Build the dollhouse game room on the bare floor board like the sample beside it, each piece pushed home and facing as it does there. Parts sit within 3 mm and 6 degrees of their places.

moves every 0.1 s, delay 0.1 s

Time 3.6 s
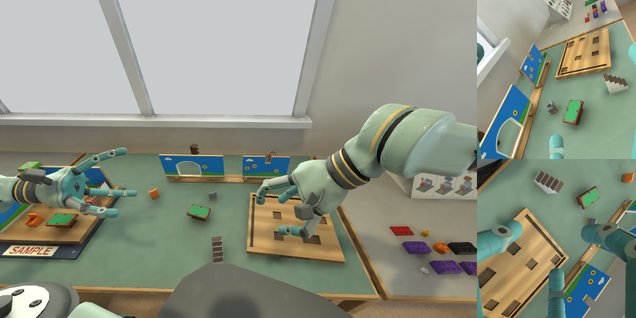C539 R520575308450585516471466590061t500457646i531518647m469518647e620534280 L431575324596517523524497403142t500582647i571459647m429459647e363530250

R426499492516462487500t500503499i492496498m508496498
R427501494519463488500t500513496i479489492m520488492e417490543
R434510496522465489500t500505499i495497499m505497499e422500536
R443524496525467489500t500514497i488493495m512493495
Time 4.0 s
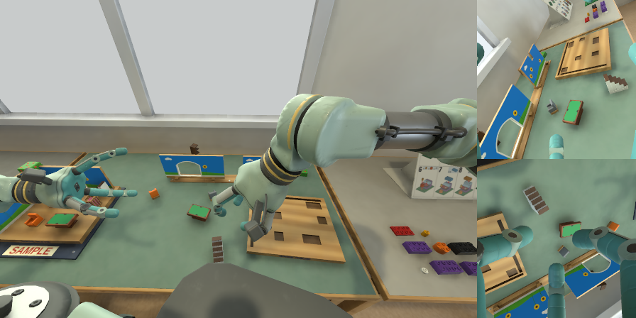C539 R497575306457590511434460564033t500469644i519511643m481511643e596528296 L431575324596517523524497403142t500582647i571459647m429459647e363530250

R457538496527469488500t500496502i512507504m489507504
R472549495529470487500
R484555495530472486500m488507504e460530515
R493556494531474486500t500497501e466531512
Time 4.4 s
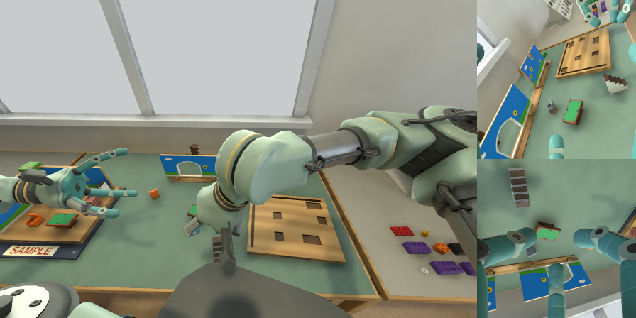C539 R484587306464590523413458526045t500468646i526515646m475515646e576532305 L432575324596517523524497403142t500582647i571459647m429459647e364530250

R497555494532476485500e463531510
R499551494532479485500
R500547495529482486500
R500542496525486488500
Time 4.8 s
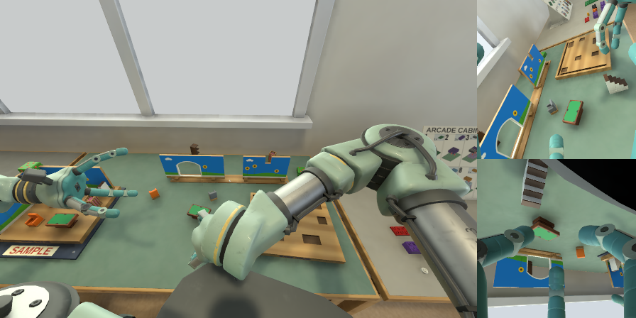C539 R483604305469584544405471490051t500467646i529517646m471517647e565541308 L432575324596517523524497403142t500582647i571459647m429459647e363530250

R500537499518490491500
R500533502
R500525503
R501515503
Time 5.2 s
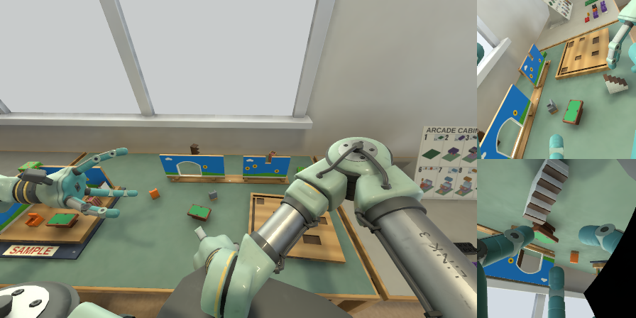C539 R483616306472577556405483475051t500467646i529517646m471517647e555548309 L432575324596517523524497403142t500582647i571459647m429459647e364530250

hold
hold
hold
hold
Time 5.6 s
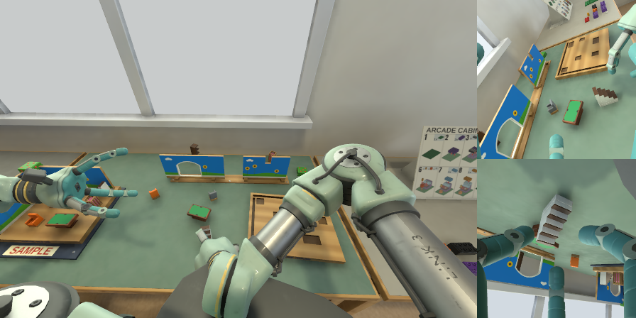C539 R483619306472577557405483475051t500467646i529517646m471517647e555552309 L432575324596517523524497403142t500582647i571459647m429459647e363530250

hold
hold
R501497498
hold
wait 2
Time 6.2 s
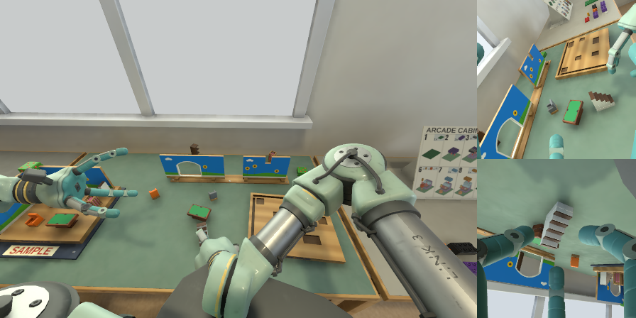C539 R483619306472577557405483475051t500467646i529517646m471517647e555551309 L432575324596517523524497403142t500582647i571459647m429459647e363530250

R499498499
R493496506501498500500
R484494514501495500500
R475495523501493500500
R469498527500492500500
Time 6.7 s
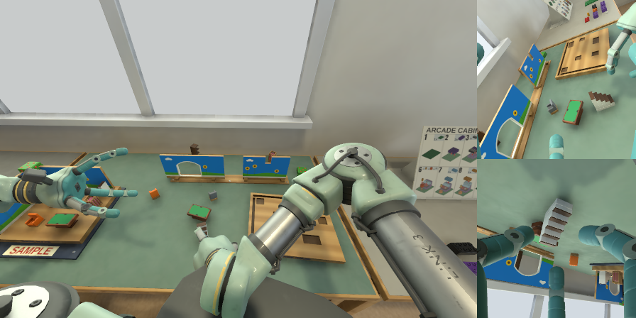C539 R481618308471577557405484474051t500467646i529517646m471517647e555551309 L432575324596517523524497403142t500582647i571459647m429459647e363530250

R471501527500492500500
R475503523500493500500e498514500
R485503514
R492502507
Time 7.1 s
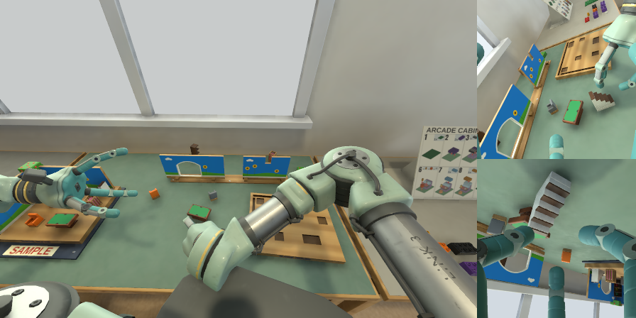C539 R472618316467577554407484466051t500467646i529517646m471517647e554553309 L432575324596517523524497403142t500582647i571459647m429459647e364530250

hold
hold
hold
hold
Rt500487500i491495500m509495500
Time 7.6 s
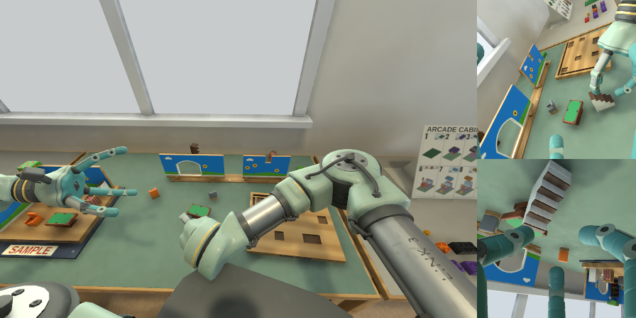C539 R470618318466577553408484464051t500467646i529517646m471517647e554554309 L432574324596517523524497403142t500582647i571459647m429459647e364529250

hold
Rt500489500
hold
hold
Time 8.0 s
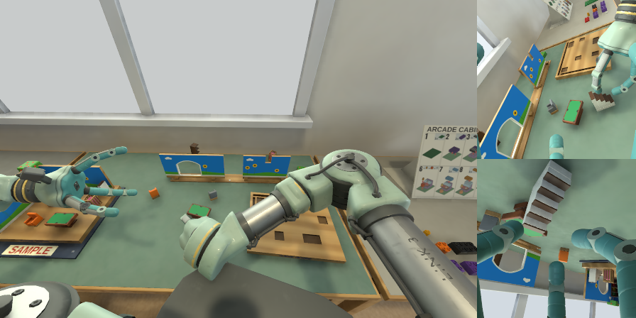C539 R470618318466577553408484464047t500455646i521512646m479512647e554555309 L432574324596517523524497403142t500582647i571459647m429459647e364529250

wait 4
R500506502
R499514505
R498524509
R498529511
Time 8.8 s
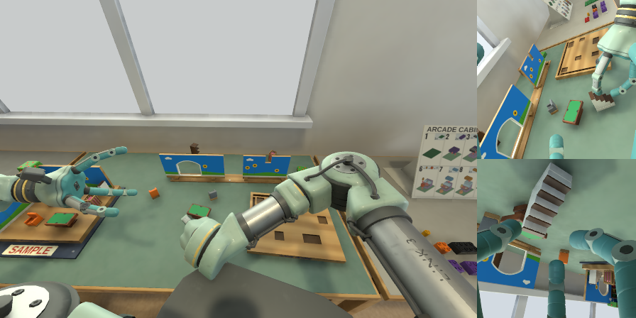C539 R470621319466577553408484464046t500453647i520512646m480512646e554556309 L432574324596517523524497403142t500582647i571459647m429459647e364529250

R497529512
R498527511
R498522509501499501500
R499517506
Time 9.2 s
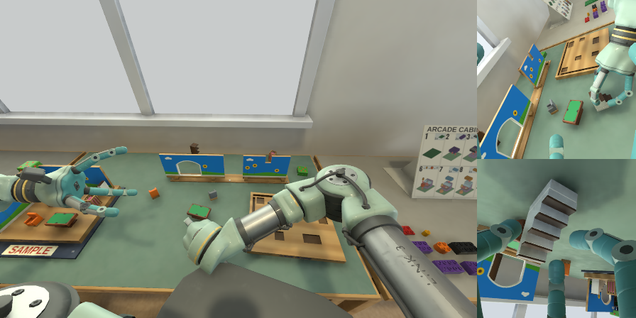C539 R469630323466577553408484464046t500453647i520512646m480512646e554563308 L432574324596517523524497403142t500582647i571459647m429459647e364529250

R500511503
R500505501500500500500
hold
hold
